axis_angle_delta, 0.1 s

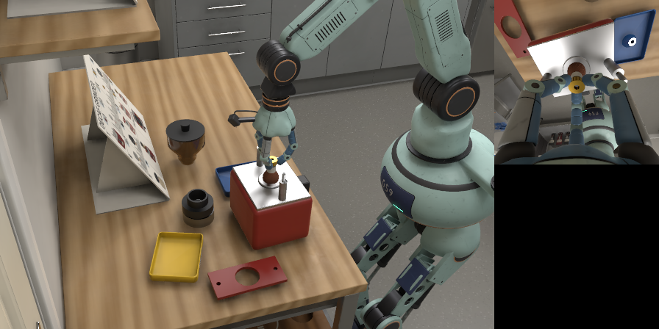R 426 -13 205, 0 -1 -100, -71 -70 1, 20, tips 0 -18 147, 16 9 146, -16 9 146. Base. Camera 895 928 1002, -31 -73 -61, -92 38 2

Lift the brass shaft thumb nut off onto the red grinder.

position: 0.0 0.0 0.1; rotation: 0.00 0.00 1.00 30.0; gripper: 0.5; thumb: 0.0 1.2 -0.6; index: -1.3 -0.8 -0.7; middle: 1.5 -0.8 -0.8
base: 0.0 0.0 0.0
